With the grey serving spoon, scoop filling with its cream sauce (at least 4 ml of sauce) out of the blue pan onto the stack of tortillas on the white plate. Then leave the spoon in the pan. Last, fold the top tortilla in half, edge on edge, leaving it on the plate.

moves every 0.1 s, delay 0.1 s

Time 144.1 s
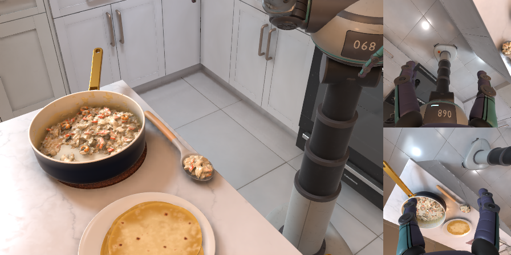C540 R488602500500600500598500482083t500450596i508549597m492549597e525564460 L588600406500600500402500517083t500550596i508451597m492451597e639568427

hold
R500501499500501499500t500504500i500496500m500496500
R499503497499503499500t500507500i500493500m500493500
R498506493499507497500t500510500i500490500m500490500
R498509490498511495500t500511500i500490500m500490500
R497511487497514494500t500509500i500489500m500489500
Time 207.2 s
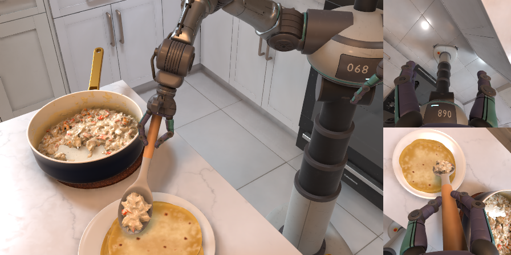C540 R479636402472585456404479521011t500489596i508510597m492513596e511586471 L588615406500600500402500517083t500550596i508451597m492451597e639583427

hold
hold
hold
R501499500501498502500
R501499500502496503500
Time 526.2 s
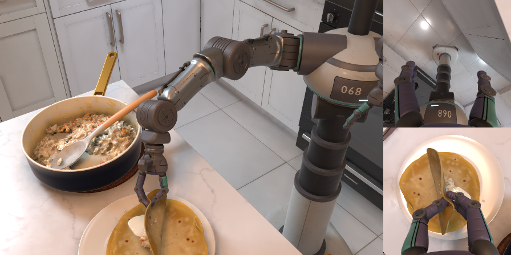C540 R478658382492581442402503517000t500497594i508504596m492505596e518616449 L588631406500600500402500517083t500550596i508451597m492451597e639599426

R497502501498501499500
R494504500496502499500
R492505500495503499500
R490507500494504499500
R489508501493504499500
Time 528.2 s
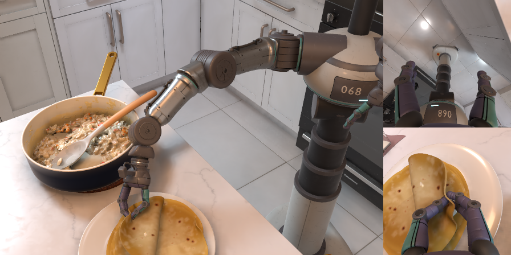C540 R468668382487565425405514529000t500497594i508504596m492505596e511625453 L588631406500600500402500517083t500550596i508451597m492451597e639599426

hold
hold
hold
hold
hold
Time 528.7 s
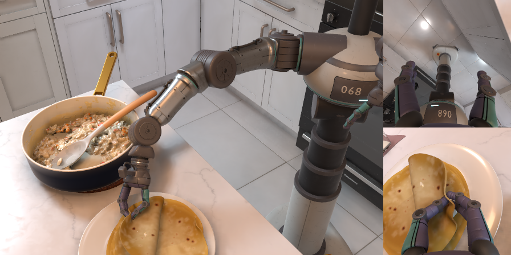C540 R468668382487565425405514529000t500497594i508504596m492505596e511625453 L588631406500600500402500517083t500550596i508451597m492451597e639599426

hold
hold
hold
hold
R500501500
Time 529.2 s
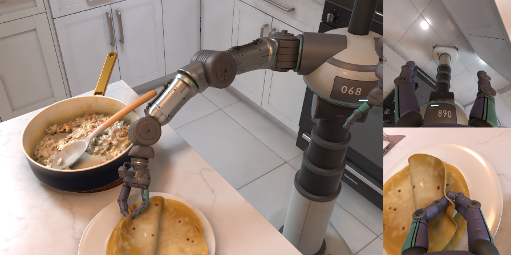C540 R468668382487565425405514529000t500497594i508504596m492505596e511625453 L588631406500600500402500517083t500550596i508451597m492451597e639599426

R499502501500501501500
R498503501500501502500
R497504501500501502500
R497505500500501502500
R497504500500501503500
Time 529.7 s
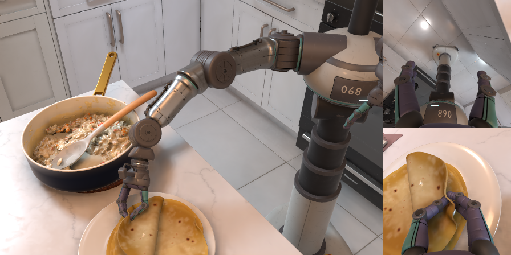C540 R467669382484565425405511530000t500497594i508504596m492505596e511626453 L588631406500600500402500517083t500550596i508451597m492451597e639599426

R498503500
hold
R499501501500500501500
hold
hold
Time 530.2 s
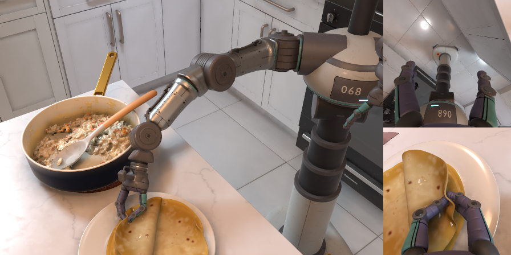C540 R466671382482564426405508531000t500497594i508504596m492505596e511627453 L588631406500600500402500517083t500550596i508451597m492451597e639599426

hold
hold
hold
hold
hold
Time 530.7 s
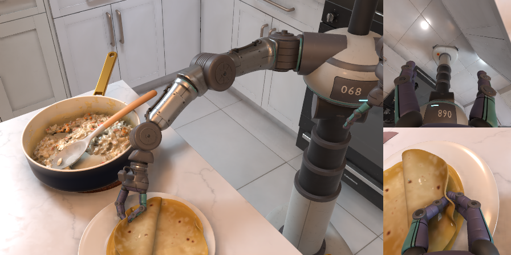C540 R466671383481564426405508531000t500497594i508504596m492505596e511627453 L588631406500600500402500517083t500550596i508451597m492451597e639599426

hold
hold
hold
hold
hold
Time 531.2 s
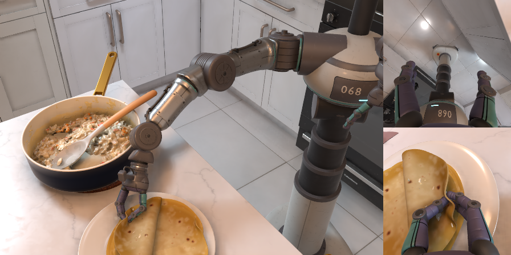C540 R466671383481564426405508531000t500497594i508504596m492505596e511627453 L588631406500600500402500517083t500550596i508451597m492451597e639599426

hold
hold
hold
hold
R499499500
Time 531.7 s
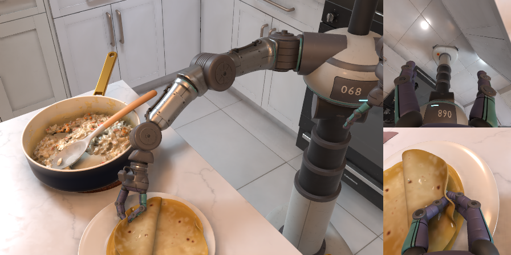C540 R466671383481564426405508531000t500497594i508504596m492505596e511627453 L588631406500600500402500517083t500550596i508451597m492451597e639599426

R498498501t500503498i500497498m500497498
R498498501t500492501i500507500m500507500
R497498501t500484502i500514501m500513501
R497499501t500483502i500515501m500514501
R498499501m500509501
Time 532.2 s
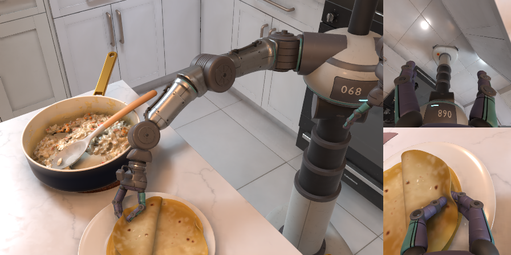C540 R465670383481564426405508531008t500491595i508509596m492510596e511628453 L588631406500600500402500517083t500550596i508451597m492451597e639599426

R497498501i500505500
R497498501t500499500
R499498501
R499497501
R499494502
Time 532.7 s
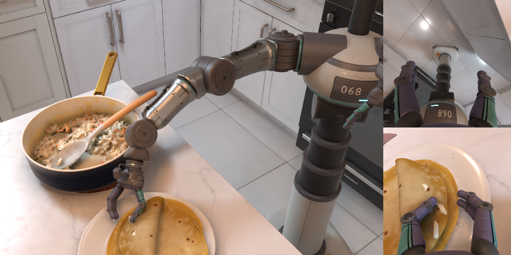C540 R464670383481564426405508531028t500480596i508520597m492519597e510629453 L588631406500600500402500517083t500550596i508451597m492451597e639599426

R499491503
R499486504
R500482505
R501480506
R501480506
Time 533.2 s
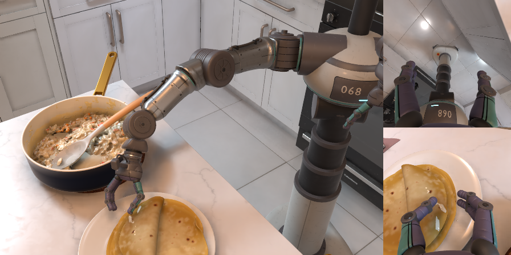C540 R463664385481564425405508531028t500480596i508520597m492519597e510624455 L588631406500600500402500517083t500550596i508451597m492451597e639599426

R500485505
R500490503
hold
R501498500
hold
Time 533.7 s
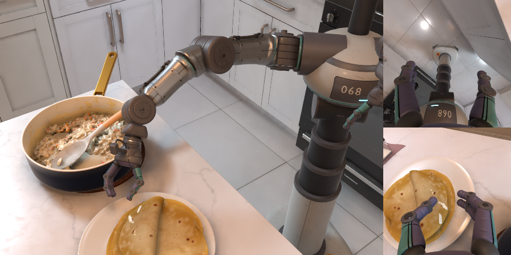C540 R463657387481564426405508531028t500480596i508520597m492519597e510618457 L588631406500600500402500517083t500550596i508451597m492451597e639599426

hold
hold
hold
hold
hold
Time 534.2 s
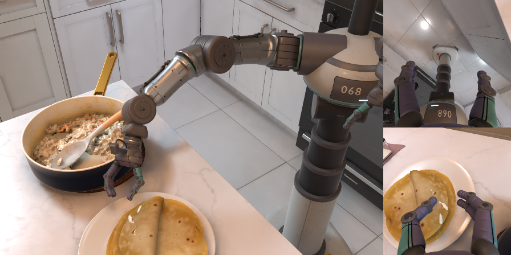C540 R463657387481564426405508531028t500480596i508520597m492519597e510618457 L588631406500600500402500517083t500550596i508451597m492451597e639599426

hold
hold
hold
hold
hold
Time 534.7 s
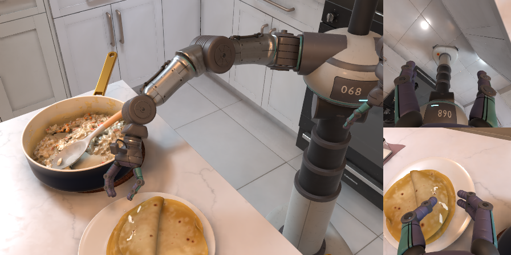C540 R463657387481564426405508531028t500480596i508520597m492519597e510618457 L588631406500600500402500517083t500550596i508451597m492451597e639599426

hold
hold
hold
hold
hold
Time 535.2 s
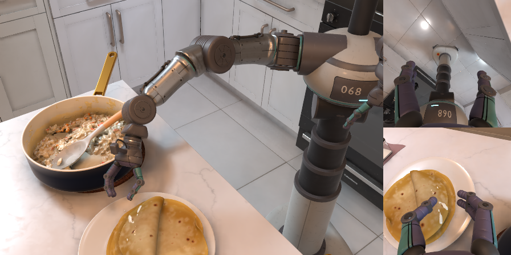C540 R463657387481564425405508531028t500480596i508520597m492519597e510618457 L588631406500600500402500517083t500550596i508451597m492451597e639599426

R504496501502500500500t500497500i500503500m500504500
R508492503504501499500t500493500i500507500m500507500
R514485505506502499500t500490500i500510500m500510500
R520479508509503499500t500489500i500511500m500511500
R524475510512503499500t500488500i500512500m500512500
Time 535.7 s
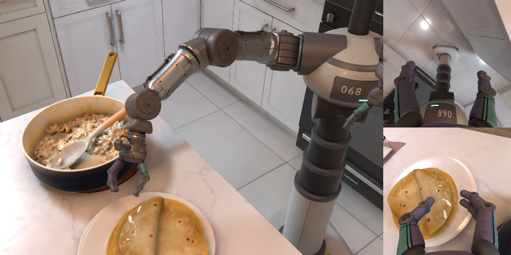C540 R467654388481568429406507532039t500474596i508525597m492525597e512612457 L588631406500600500402500517083t500550596i508451597m492451597e639599426

R526473511513504499500t500488500i500512500m500512500
R524473510512504499500t500488500i500512500m500512500
R521476509511503499500t500490501i500512500m500512500
R516483506508502499500t500491501i500510500m500511500
R510490504505502499500t500494500
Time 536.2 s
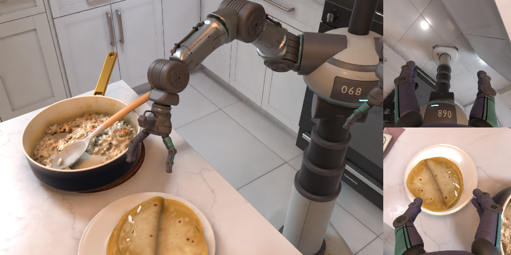C540 R480640394479582447408501539075t500457596i508543597m492542597e526596457 L589631406500600500402500517083t500550596i508451597m492451597e639599426

R505495502t500496500
R502498500501500500500t500498499
hold
R500500500
hold
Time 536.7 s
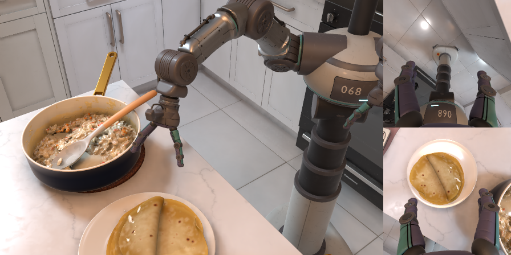C540 R482637395478585452409500541083t500450596i508549597m492550597e529594456 L588631406500600500402500517083t500550596i508451597m492451597e639599426

hold
hold
hold
hold
hold
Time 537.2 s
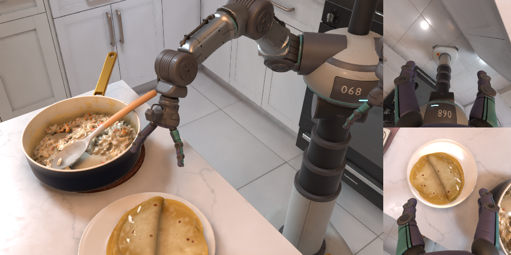C540 R482638395478585452409500541083t500450596i508549597m492550597e529594456 L589631406500600500402500517083t500550596i508451597m492451597e639599426

hold
hold
hold
hold
hold
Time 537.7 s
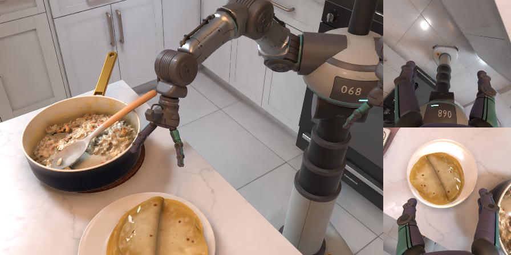C540 R482638395478585452409500541083t500450596i508549597m492550597e529594456 L588631406500600500402500517083t500550596i508451597m492451597e639599426

hold
hold
hold
hold
hold
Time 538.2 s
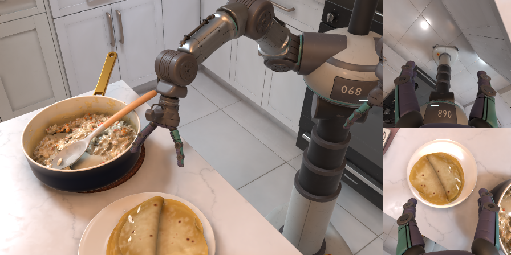C540 R482638395478585452409500541083t500450596i508549597m492550597e529594456 L588631406500600500402500517083t500550596i508451597m492451597e639599426

hold
hold
hold
hold
hold
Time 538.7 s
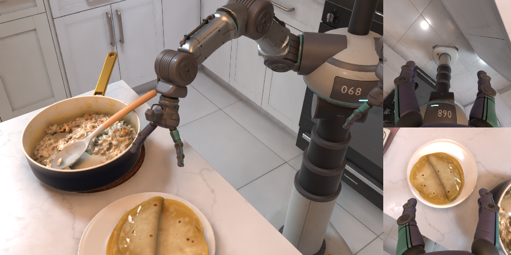C540 R482638395478585452409500541083t500450596i508549597m492550597e529594456 L588631406500600500402500517083t500550596i508451597m492451597e639599426

hold
hold
hold
hold
hold
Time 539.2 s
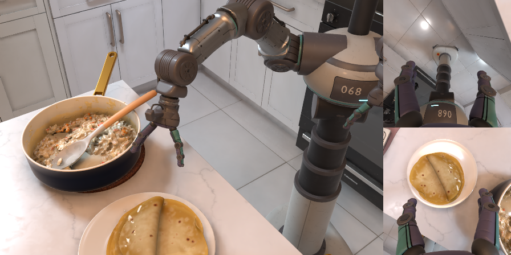C540 R482638395478585452409500541083t500450596i508549597m492550597e529594456 L588631406500600500402500517083t500550596i508451597m492451597e639599426

done
